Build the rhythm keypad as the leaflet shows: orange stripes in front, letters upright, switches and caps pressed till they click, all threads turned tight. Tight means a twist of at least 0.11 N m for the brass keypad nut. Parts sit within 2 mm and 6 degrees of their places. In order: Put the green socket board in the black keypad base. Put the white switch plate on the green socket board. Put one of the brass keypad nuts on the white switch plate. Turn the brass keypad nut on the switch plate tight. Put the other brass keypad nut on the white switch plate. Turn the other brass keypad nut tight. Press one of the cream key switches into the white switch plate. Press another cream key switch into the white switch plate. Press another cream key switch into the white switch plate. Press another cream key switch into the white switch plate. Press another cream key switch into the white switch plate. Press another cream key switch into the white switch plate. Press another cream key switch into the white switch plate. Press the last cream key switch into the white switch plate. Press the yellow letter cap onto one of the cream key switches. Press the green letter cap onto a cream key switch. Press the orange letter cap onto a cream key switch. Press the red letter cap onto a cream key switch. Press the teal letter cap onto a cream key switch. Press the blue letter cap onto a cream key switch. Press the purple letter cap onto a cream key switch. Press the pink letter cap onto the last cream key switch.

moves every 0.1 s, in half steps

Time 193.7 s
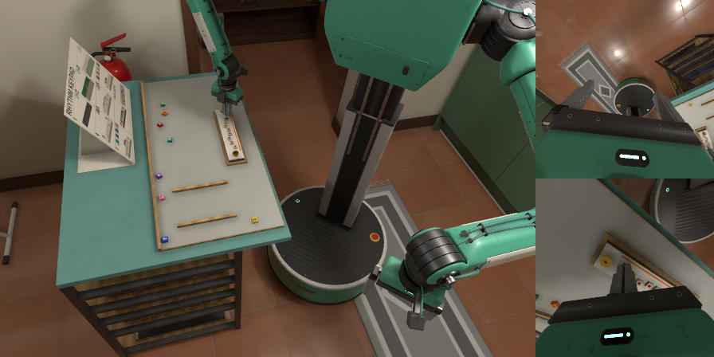C552 R473757531498600500587502450002e449615555 L576696322501600500412501548110e667647356

R504506505
R505508506
R505508506
R506508505
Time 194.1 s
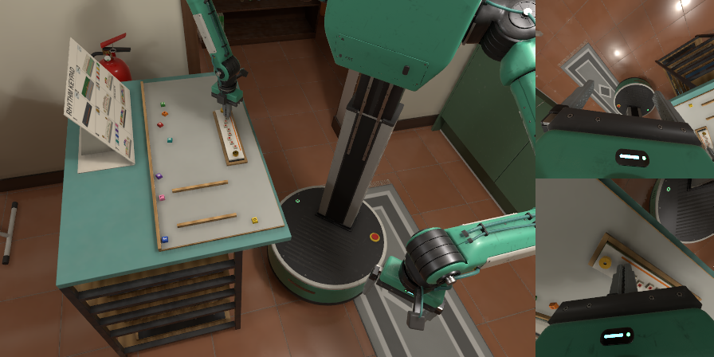C552 R473758531498600500587502450002e449617556 L576696322501600500412501548110e667647356

R505508506
R505512506
R505516506
hold
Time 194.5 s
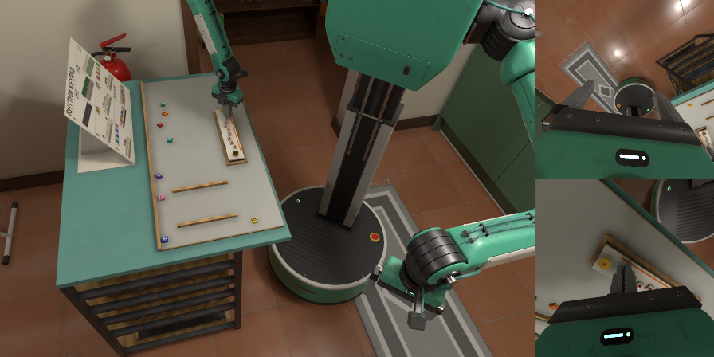C552 R473759531497600500587502450002e450617556 L576696322501600500412500548110e667647356

hold
R504508505
R504504505
R504500505
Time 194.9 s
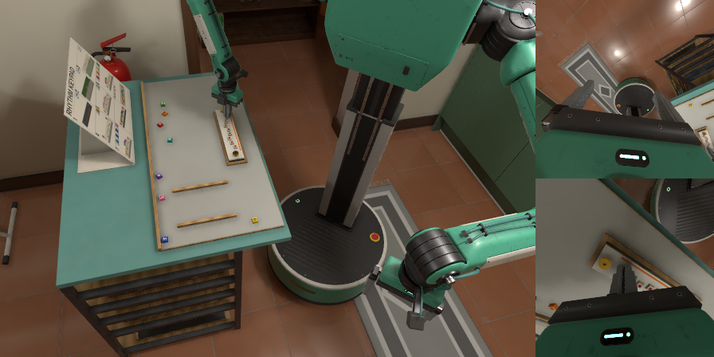C552 R473759531498600500587502450002e449617556 L576696322501600500412501548110e667647356

R504496505
hold
hold
R504496505502500501510
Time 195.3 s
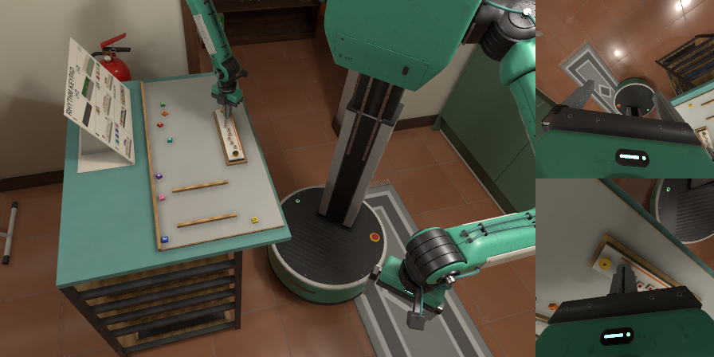C552 R473759531498600500587502450002e449617556 L576695322501600500412501548110e667647356

R504498505502500501507
hold
R506498505
R508486503500502500500
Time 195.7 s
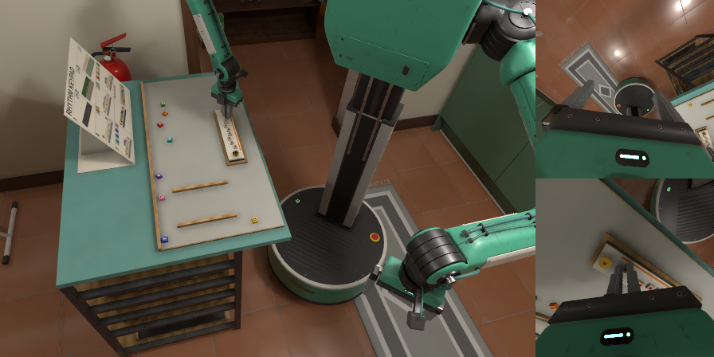C552 R473758531498600500587502450009e449617556 L576696322501600500412501548110e667647356

R508472496500506500500
R515468471500520500500
R521472443499536502516
R526484427499544502500
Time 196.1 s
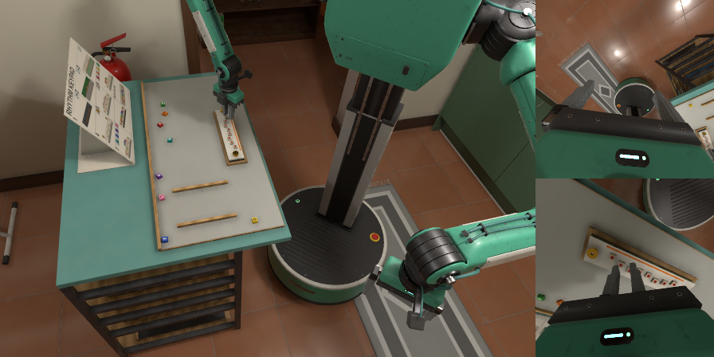C552 R475751521497600500575502434025e448614554 L576696322501600500412501548110e667647356

R527496418500550500500
R527500415500552500500
R528500413498550499500
R528502413498550499500
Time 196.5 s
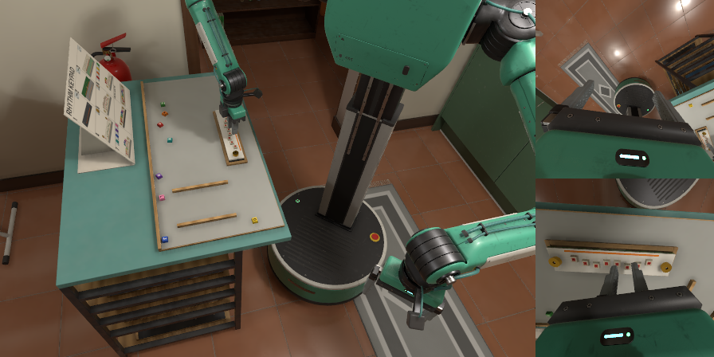C552 R480751501498600500543501410025e451625556 L576695322501600500412501548110e667647356

R528502413500552500500
R527500415500552500500
R526500414499550502500
R527502412499550502500
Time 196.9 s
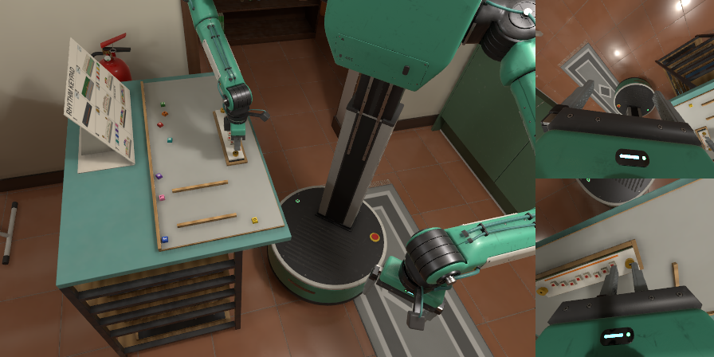C552 R485751484498600500509500400025e456643555 L576696322501600500412501548110e667647356

R527502412500550500500
R526502414500552500500
R526502414499552502500
R528502413500550500500
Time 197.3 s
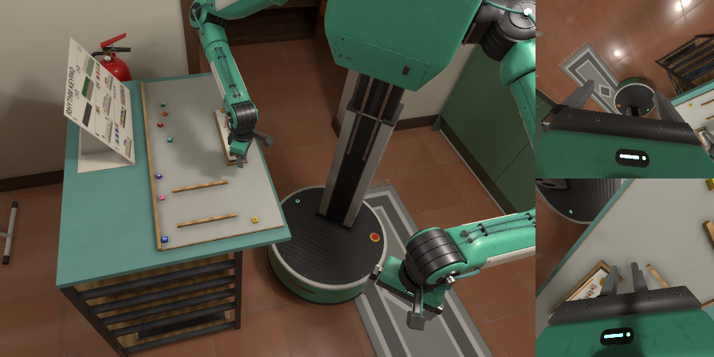C552 R491751462499600500464500407025e465663548 L576696322501600500412501548110e667647356

R527500412500550500500
R527500412499552502500
R525502411499552502500
R527502412500550500500
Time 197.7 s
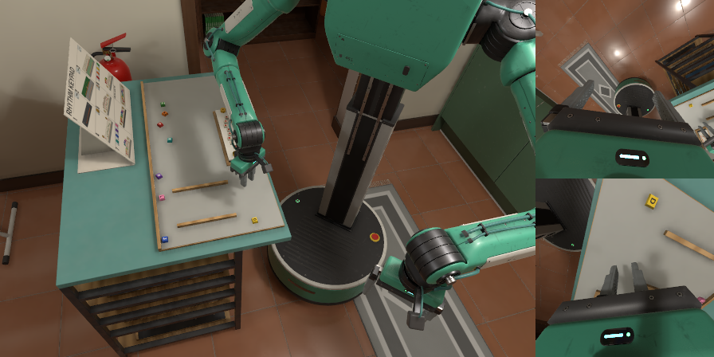C552 R496751442499600500431500428025e475681534 L576696322501600500412501548110e667647356

R526500414500550500500
R525500411499552502500
R526504414499550502500
R524518425499544502500
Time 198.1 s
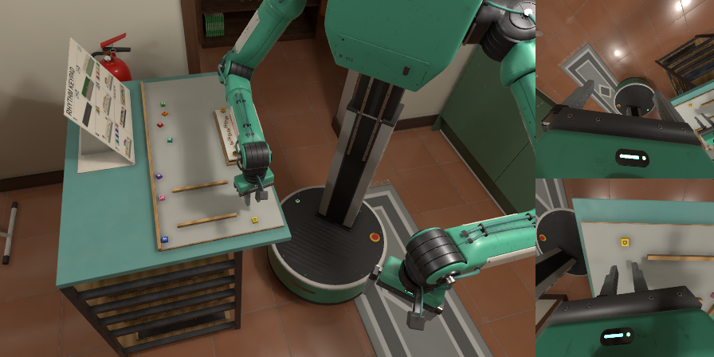C552 R501752425500600501410500456025e487693517 L576696322501600500412501548110e667647356

R519532442500534500500
R511538466498520499500
R505534486497508500500
R503520500499502502500
